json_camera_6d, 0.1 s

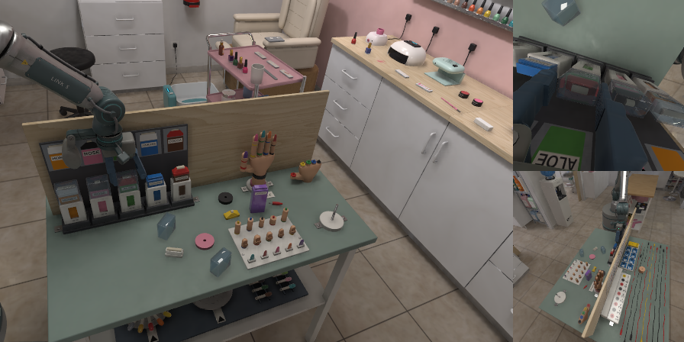R -409 25 1049, -14 75 65, -90 17 -39, 64. Base. Camera 878, 12 -77 -63
{"arm": {"position": [-0.409, 0.025, 1.049], "rotation": [0.408, 0.639, -0.652, -0.902, 0.174, -0.394], "gripper": 0.064}, "base": [0.000, 0.000, 0.000]}

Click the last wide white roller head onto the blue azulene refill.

{"arm": {"position": [-0.406, 0.004, 1.031], "rotation": [0.408, 0.639, -0.652, -0.902, 0.174, -0.394], "gripper": 0.074}, "base": [0.000, 0.000, 0.000]}
